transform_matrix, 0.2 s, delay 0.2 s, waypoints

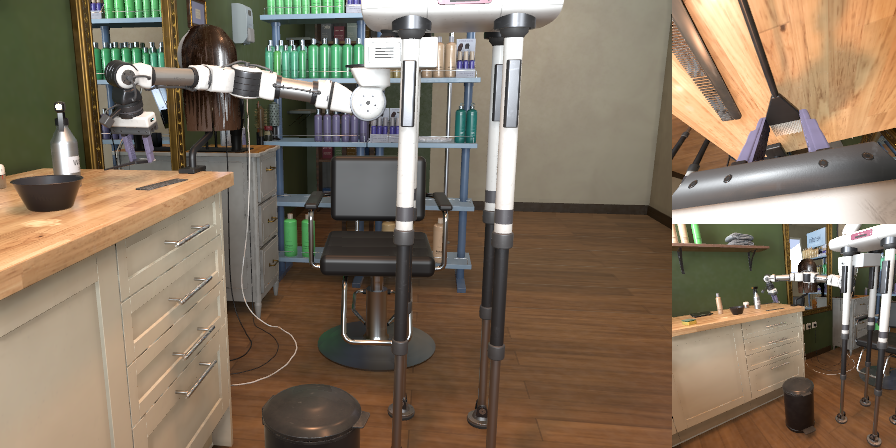R 817 293 974, 0 -31 -95, 100 -6 2, 43. Camera 52 1786 1153, 15 -96 -22, -99 -16 0
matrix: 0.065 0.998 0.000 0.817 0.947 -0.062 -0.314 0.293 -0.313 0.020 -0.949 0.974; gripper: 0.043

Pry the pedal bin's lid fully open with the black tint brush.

matrix: 0.122 0.992 0.030 0.740 0.943 -0.106 -0.317 0.348 -0.311 0.067 -0.948 1.012; gripper: 0.033
